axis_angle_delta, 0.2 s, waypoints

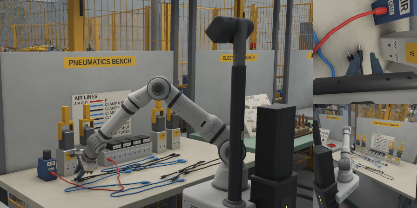R 633 411 33, 63 8 -78, 78 -14 61, 24. Base. Camera -955 1321 633, 74 -65 -15, -66 -75 0

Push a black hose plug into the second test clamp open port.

position: -0.8 0.2 -0.4; rotation: 1.00 0.05 0.00 0.5
base: 0.0 0.0 0.0
